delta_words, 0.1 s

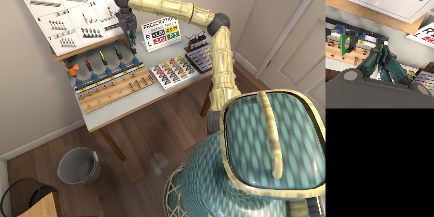R -187 650 834, -1 100 -1, 87 1 50, 3. Base. Camera 817, -1 86 51, 100 1 0

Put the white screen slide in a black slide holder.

R down 1 away 1 tipaway 0 open 10 B500500500
